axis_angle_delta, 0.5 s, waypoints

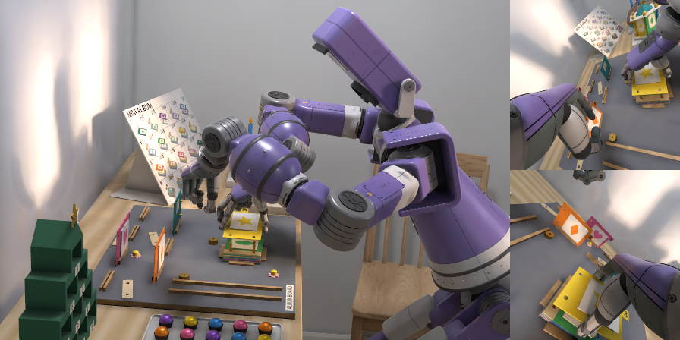R 451 72 91, 5 -16 -99, 100 1 5, 87, tips 15 -5 125, 23 98 127, 6 96 126, -10 43 56. L 533 253 184, 0 1 -100, -58 82 1, 7, tips 18 -31 107, 18 -63 108, 7 -43 74, -10 -40 66. Base. Camera 365 1854 763, 4 -96 -28, -100 -5 6

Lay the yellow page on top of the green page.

right position: -0.1 -0.1 -1.7; rotation: 0.74 -0.10 0.67 3.0; gripper: 7.2; thumb: 0.0 0.9 0.1; index: 0.0 -0.1 0.1; middle: 0.0 -0.7 0.0; ring: 0.0 0.0 0.0
left position: 0.0 0.0 0.0; rotation: -0.02 0.87 0.48 0.1; gripper: 0.7; thumb: 0.0 0.0 0.0; index: 0.0 0.0 -0.1; middle: 0.0 0.0 0.0; ring: 0.0 0.0 0.0
base: 0.0 0.0 0.0
